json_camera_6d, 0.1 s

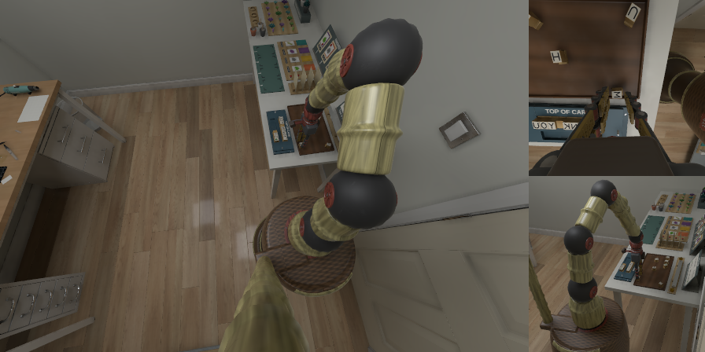R 204 -186 949, 1 37 93, 21 91 -36, 31. Base. Camera 869, 0 -37 -93
{"arm": {"position": [0.204, -0.186, 0.949], "rotation": [0.977, -0.199, 0.073, 0.212, 0.909, -0.358], "gripper": 0.031}, "base": [0.000, 0.000, 0.000]}

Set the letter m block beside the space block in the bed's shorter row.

{"arm": {"position": [0.205, -0.183, 0.958], "rotation": [0.977, -0.199, 0.073, 0.212, 0.909, -0.358], "gripper": 0.031}, "base": [0.000, 0.000, 0.000]}
